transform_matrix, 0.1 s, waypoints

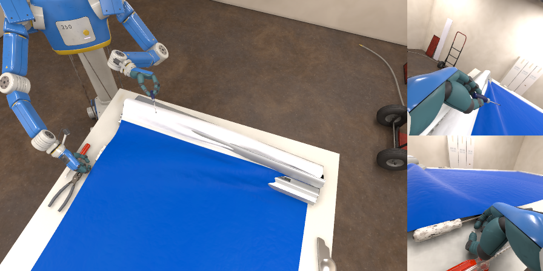R 757 -95 -3, -6 57 -82, 100 10 0, 5, tips 18 33 106, 18 61 108, 7 43 75. L 633 264 244, 94 0 -34, 0 -100 0, 7, tips 15 -36 124, 23 -59 124, 7 -58 125. Base. Camera 1430 187 1161, -48 21 -85, 34 94 4
right matrix: -0.081 0.995 -0.057 0.757 0.815 0.099 0.571 -0.095 0.574 0.000 -0.819 -0.003; gripper: 0.005; thumb: 0.018 0.033 0.106; index: 0.018 0.061 0.108; middle: 0.007 0.043 0.075
left matrix: 0.339 -0.002 0.941 0.633 0.000 -1.000 -0.002 0.264 0.941 0.001 -0.339 0.244; gripper: 0.007; thumb: 0.015 -0.036 0.124; index: 0.023 -0.059 0.124; middle: 0.007 -0.058 0.125
base: 0.000 0.000 0.000

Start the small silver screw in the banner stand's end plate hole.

right matrix: -0.077 0.995 -0.060 0.756 0.816 0.098 0.570 -0.096 0.573 -0.005 -0.819 -0.006; gripper: 0.000; thumb: 0.017 0.038 0.106; index: 0.019 0.053 0.108; middle: 0.007 0.044 0.075
left matrix: 0.337 -0.002 0.942 0.633 -0.001 -1.000 -0.002 0.263 0.942 -0.001 -0.337 0.244; gripper: 0.000; thumb: 0.017 -0.054 0.117; index: 0.021 -0.047 0.119; middle: 0.005 -0.050 0.122
base: 0.000 -0.001 0.001
